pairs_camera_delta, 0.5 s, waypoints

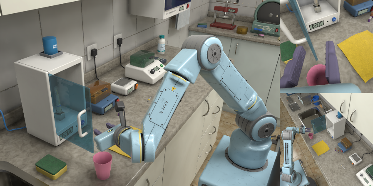R -106 112 914, -58 -19 79, 79 -39 48, 36. Base. Camera 724, 3 -88 -47

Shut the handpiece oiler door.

position x=-60 y=+16 z=-37 rotation rx=-3.4 ry=+6.2 rz=+10.6 | base forward=+0 left=+0 turn_left=+0.0
